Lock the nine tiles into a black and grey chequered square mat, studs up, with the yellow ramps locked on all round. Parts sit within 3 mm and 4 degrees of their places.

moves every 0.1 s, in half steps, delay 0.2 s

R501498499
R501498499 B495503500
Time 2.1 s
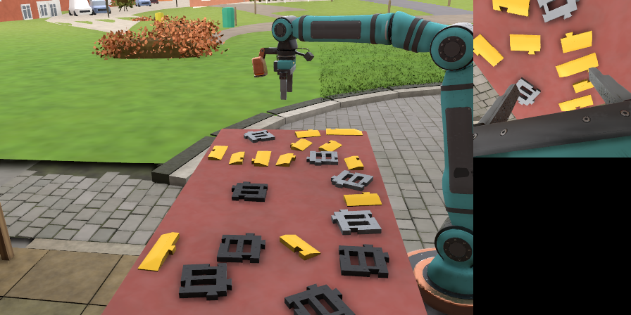C521 R539596647500600500471500404110

B484509500
B471518500
B462523500
B460525500
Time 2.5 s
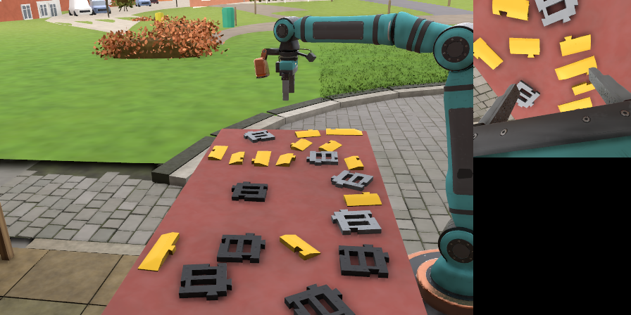C521 R544597642500600500471500404110

B465521500
B476514500
hold
hold
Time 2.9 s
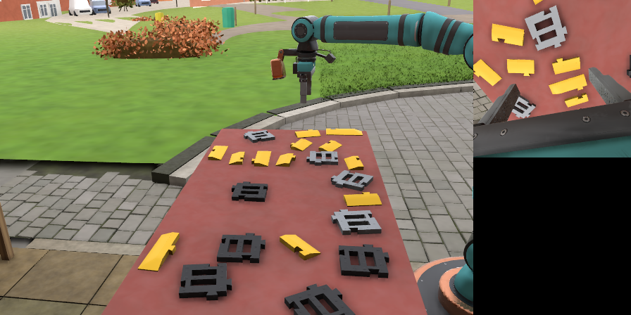C521 R555596629500600500471500404110

hold
hold
hold
hold
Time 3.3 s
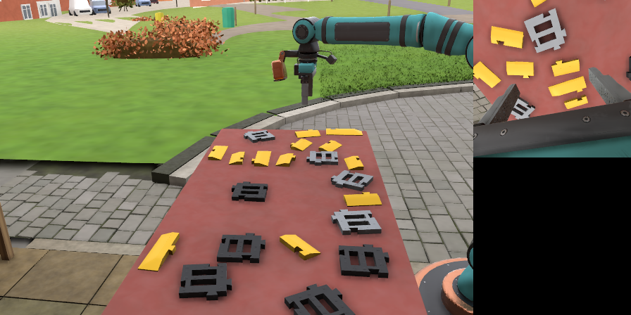C521 R555597629500600500471500404110

hold
R493498513500496500479
R482500528500492500460
R468510553500486500467
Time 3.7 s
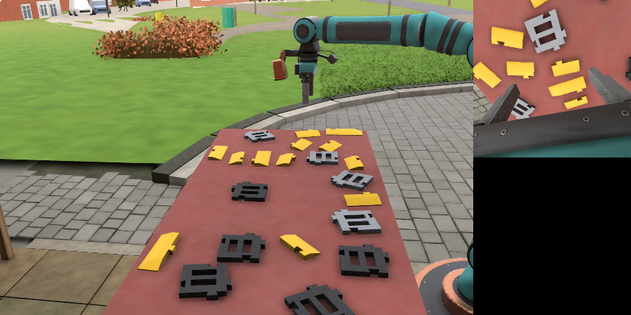C521 R555596629500600500472500404100

R455524574500482500468
R444540589500476500500
R438552601500474500478
R436562606501472501500
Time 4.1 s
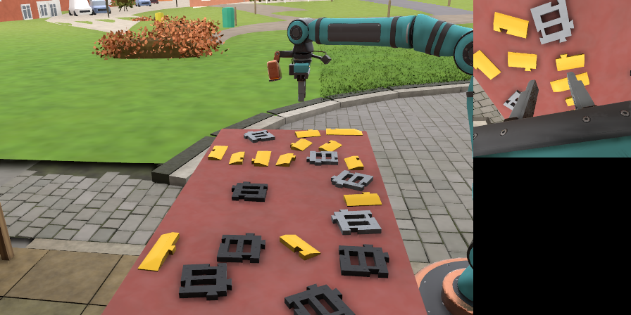C521 R549600640500600499481500402046

R434570608501470501500
R433576606501470501500
R433580606501470501500
R434586608500470500500
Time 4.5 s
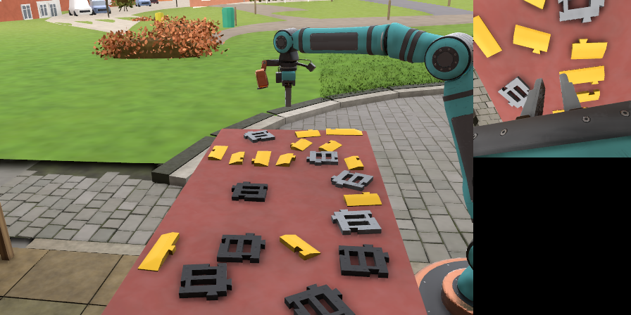C521 R538611657500600499497499400025

R434592608500468500500
R433598609500468500500
R434604608503468500500
R440602599503472500500
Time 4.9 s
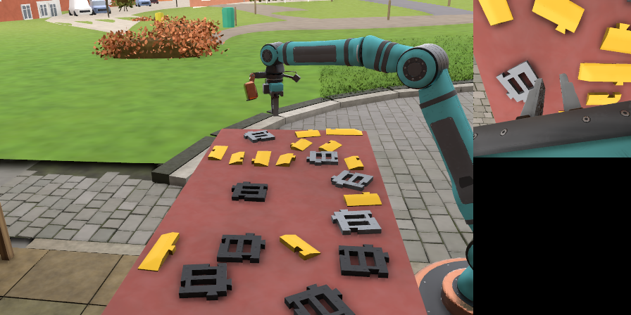C521 R529623672500600499512499401025

R446598588501474501500
R458582568501480501500
R469566549501486501500
R484540527
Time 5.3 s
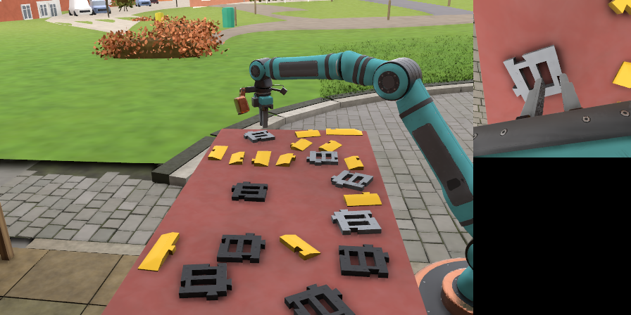C521 R518642690500600499528499404025

hold
R498504504500498500500
hold
hold
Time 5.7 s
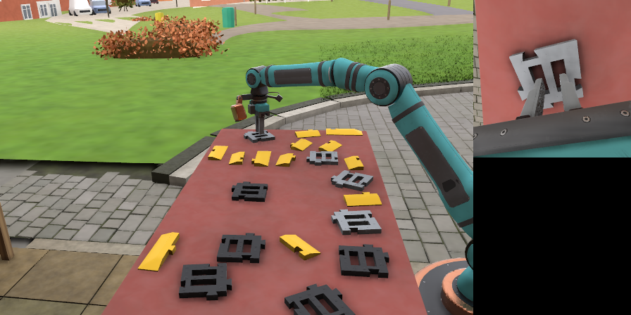C521 R516647694500600500532500405025

hold
R500504497
R500512500
R500522500
R500524500
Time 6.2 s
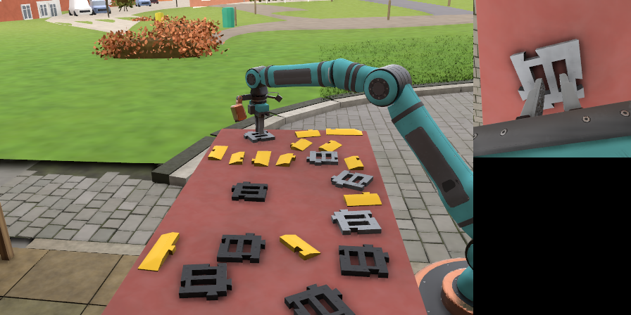C521 R516647694500600499532499405025

R501518499
hold
R503502497
hold
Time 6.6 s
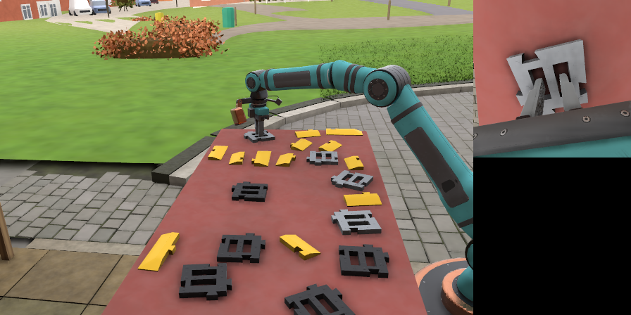C521 R516651694500600499532499405025

R500498497501500501475
R500496497
hold
hold
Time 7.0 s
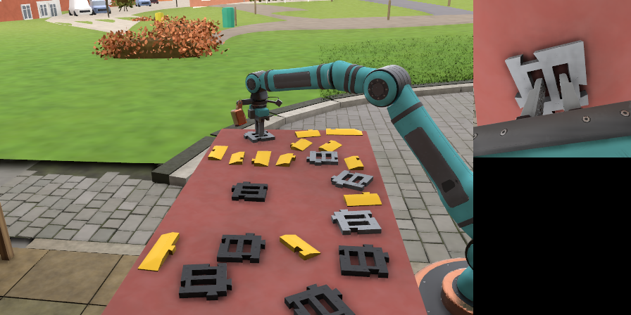C521 R516652694500600500532500405013

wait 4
R503494497
R502492496
hold
hold
hold
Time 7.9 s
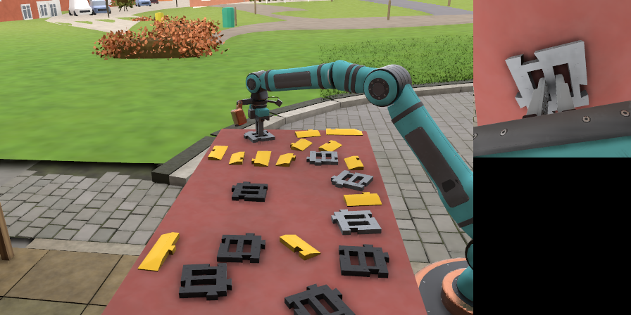C521 R516651694500600500532500405013

R501468499
R502444496
R500436477500504500500
R498446452500508500500
R493458418500512500500
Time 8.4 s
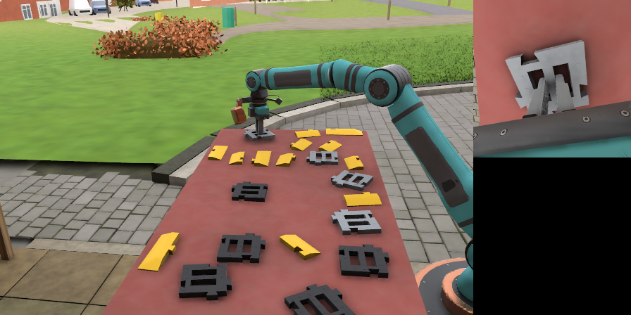C521 R516647694500600500532500405013

R491464387500516500500
R490468360500520500500
R489474347500524500500
R489480339500524500500
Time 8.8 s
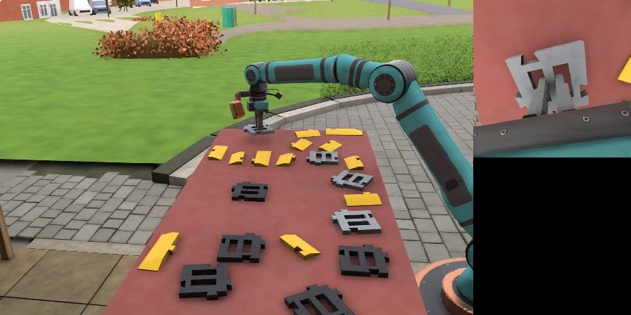C521 R514641683500600500527500404013

R488484337500524500500
R488488334500522500500
R488492334499522501500
R488498334499522501500
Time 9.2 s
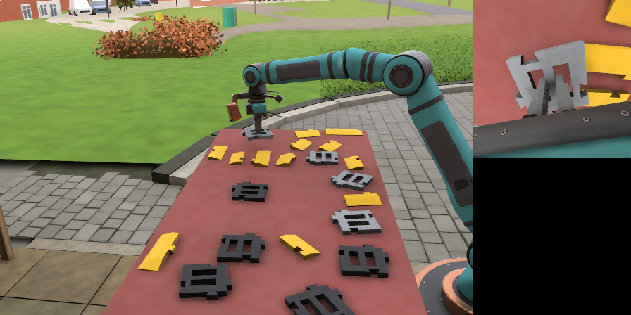C521 R512638659500600501514501401013

R488502334499522501500
R488506334499520499500
R488510334499520499500
R486516336500518500500
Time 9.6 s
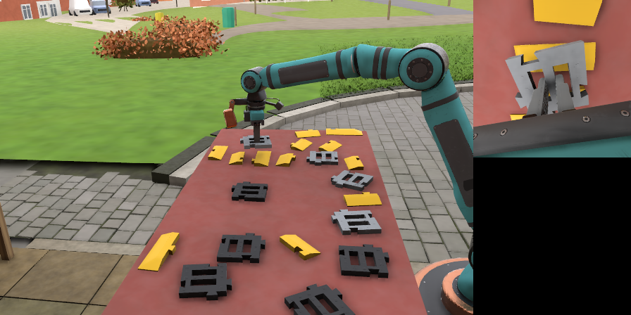C521 R509638629500600500500500400013

R488520337499518501500
R489524347499516501500
R492526364499514501500
R492526394499512501500
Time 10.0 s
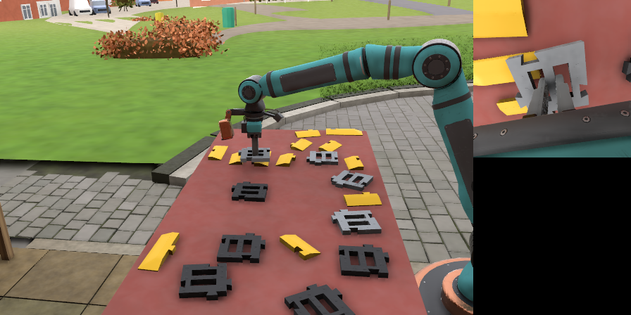C521 R507641603500600501490501401013

R495524422
R498516455
R500508477500502500500
hold
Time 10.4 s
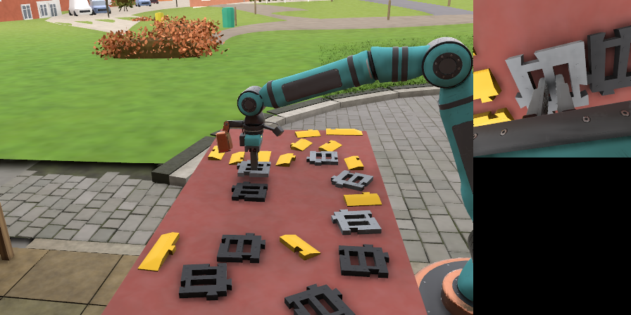C521 R505646587500600500483500401013

hold
hold
hold
hold
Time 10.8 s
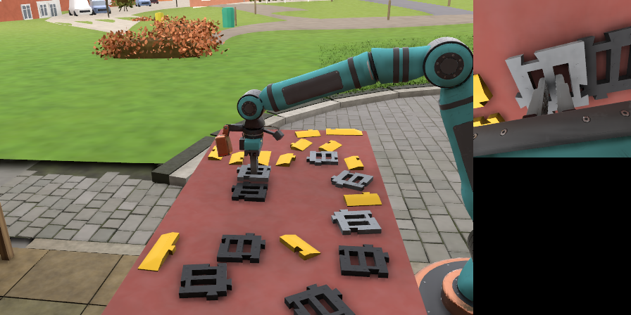C521 R505647585500600500483500401013

R501498501
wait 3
R500500503
R500502503500502500500
R500506503
R501508501
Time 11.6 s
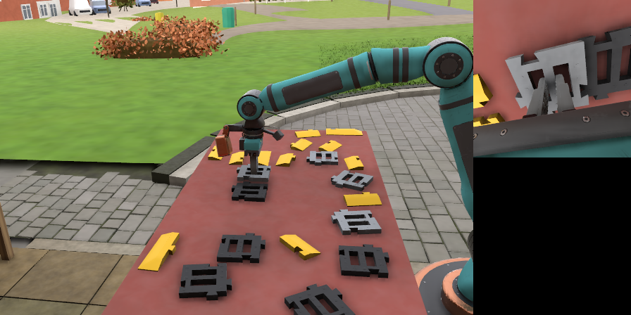C521 R505647585500600500483500401013

R504506499
R504506496
R504508496
R503514497
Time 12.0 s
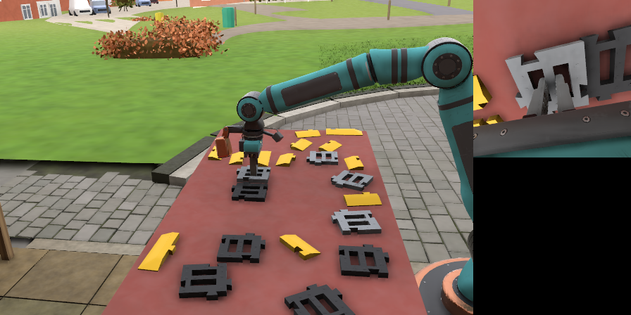C521 R505648586500600500482500402013

R501518499
R500518500
hold
R500502500
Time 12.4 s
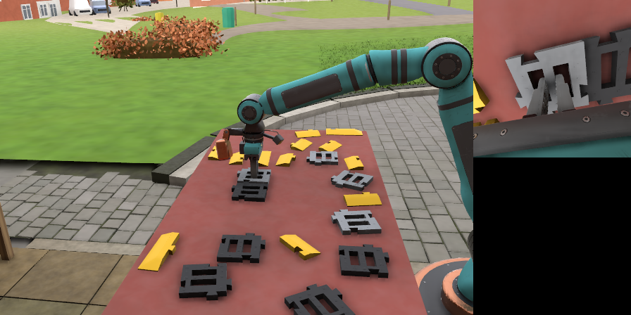C521 R505651585500600500482500402013

R501498499
hold
hold
R500498500500500500512
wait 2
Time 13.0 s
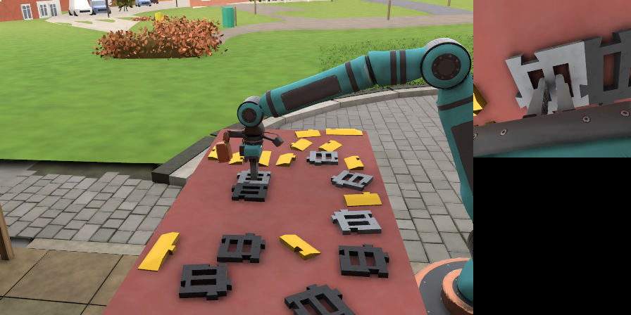C521 R505652585500600500482500402013

hold
R503482500
R503456500
R513440499500496500500
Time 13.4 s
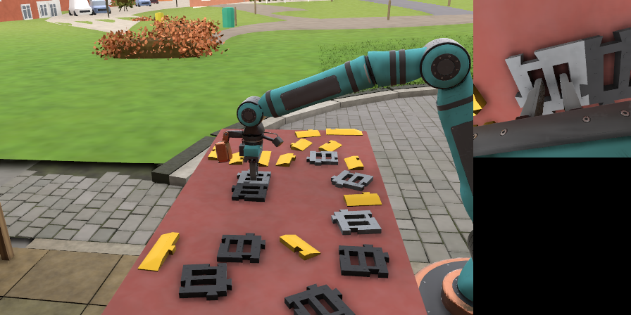C521 R505652585500600500482500402025

R531440495500488500500
R561450491500474500500
R594460488500462500500
R622466486500450500500
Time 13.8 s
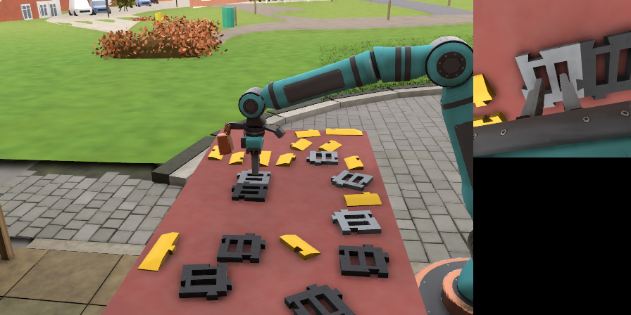C521 R507644585500600500486500401025

R642472483500442500500
R650478481500438500500
R655486479499436499500
R656494481499436499500
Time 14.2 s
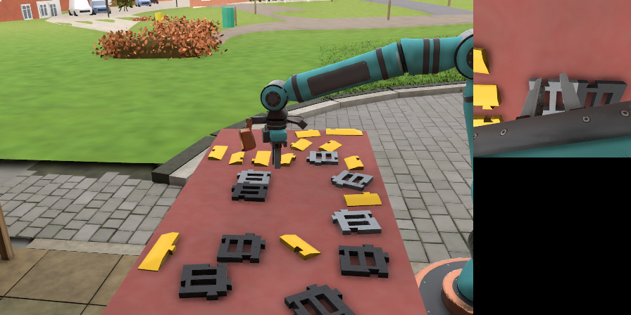C521 R529639582500600500517500402025

R656502481499436499500
R657510482500438500500
R657516479500438500500
R652524479500442500500
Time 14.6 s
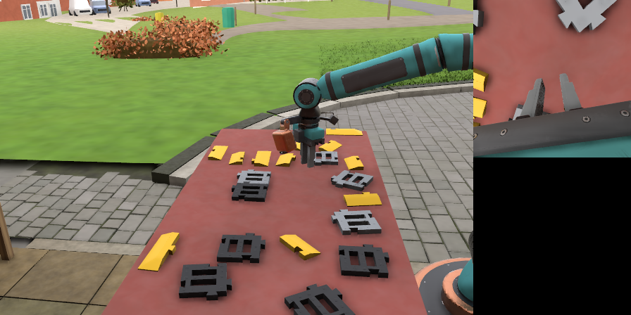C521 R554639579500600500551500414025

R639530483500446497500
R616534485500456497500
R588532488500468497500
R558526491500480500500
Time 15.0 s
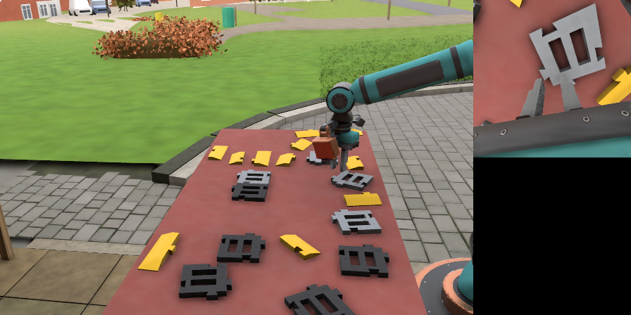C521 R574642576500600500573500431025

R531516495
hold
R506500500500498500500
hold
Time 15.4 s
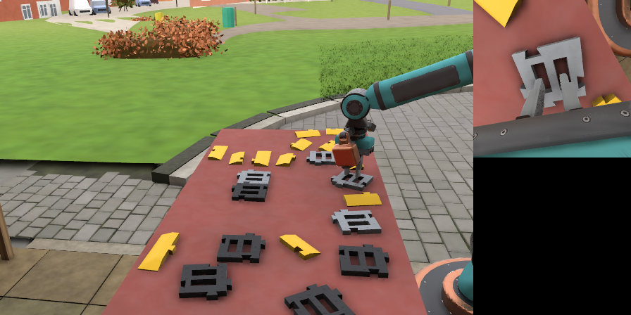C521 R583647575500600500580500440025

hold
R503506500
R503516500
R503524500
R501526499
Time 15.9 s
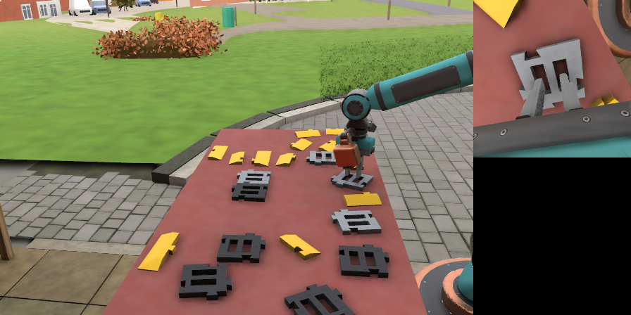C521 R584648575500600500580500441025

R501520499
hold
hold
hold
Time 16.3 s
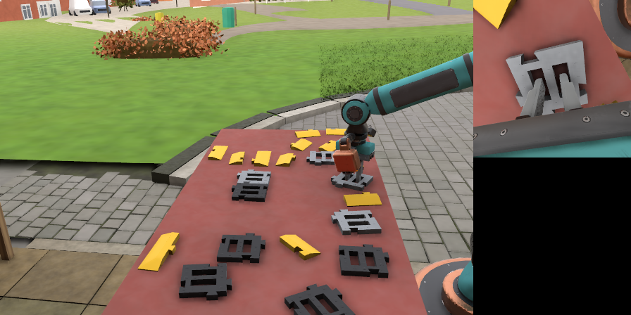C521 R584651575500600500580500441025

R503498500500500500475
hold
hold
hold
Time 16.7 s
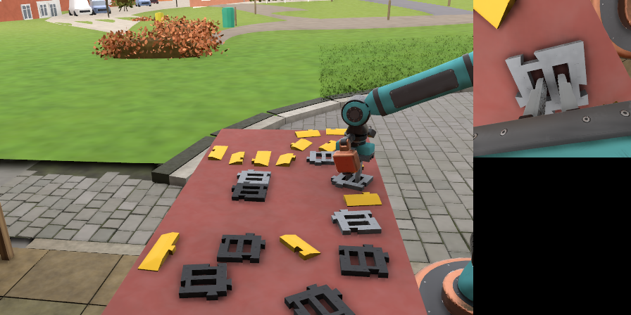C521 R584652575500600500580500441013

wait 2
R501472499
R499446499500502500500
R483436494500508500500
R465442487500518500500
R434454477500534500500
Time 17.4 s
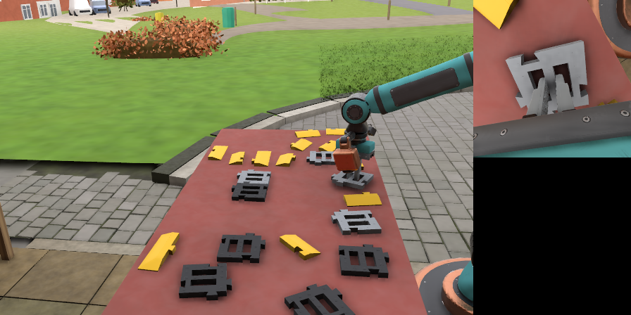C521 R584647575500600500580500440013

R409460468500546500500
R386468462500558500500
R375476456500566500500
R368488455500572500500
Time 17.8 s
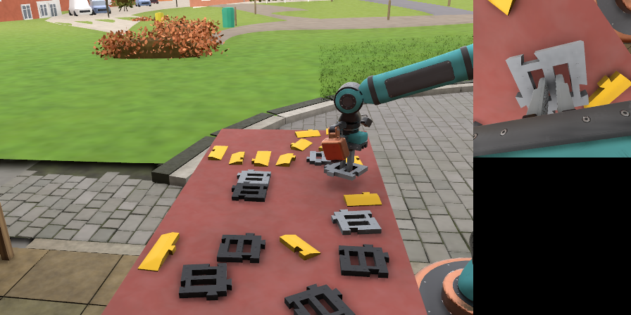C521 R573640572500600500567500426013

R365496452500574503500
R364508453500576503500
R367518453500576503500
R375528456500572503500
